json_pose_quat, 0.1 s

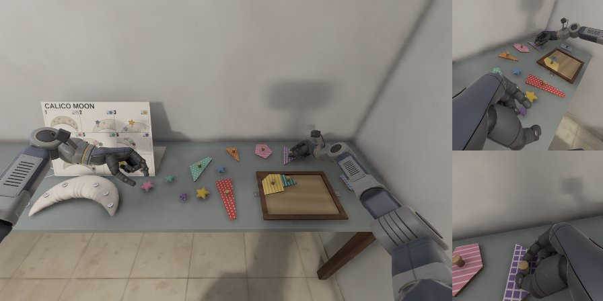R 754 -303 784, 27 63 -72, 92 -40 0, 9, tips 15 29 124, 15 63 125, 6 44 74, -10 40 66, -21 39 59. L 481 262 931, -47 -62 -63, -80 60 0, 17, tips 15 -24 124, 15 -69 125, 6 -44 74, -10 -40 66, -22 -39 59. Base. Head 0 41. Camera 118 0 1359, 75 0 -66, 0 -100 0
{"right": {"position": [0.754, -0.303, 0.784], "rotation": [0.204, -0.776, -0.509, -0.311], "gripper": 0.009, "thumb": [0.015, 0.029, 0.124], "index": [0.015, 0.063, 0.125], "middle": [0.006, 0.044, 0.074], "ring": [-0.010, 0.040, 0.066], "little": [-0.021, 0.039, 0.059]}, "left": {"position": [0.481, 0.262, 0.931], "rotation": [0.384, 0.403, -0.809, 0.190], "gripper": 0.017, "thumb": [0.015, -0.024, 0.124], "index": [0.015, -0.069, 0.125], "middle": [0.006, -0.044, 0.074], "ring": [-0.010, -0.040, 0.066], "little": [-0.022, -0.039, 0.059]}, "base": [0.000, 0.000, 0.000], "head": [0.000, 0.721]}

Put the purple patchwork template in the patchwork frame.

{"right": {"position": [0.754, -0.303, 0.785], "gripper": 0.005, "thumb": [0.015, 0.032, 0.124], "index": [0.015, 0.060, 0.125]}, "left": {"little": [-0.021, -0.039, 0.059]}, "head": [-0.002, 0.720]}
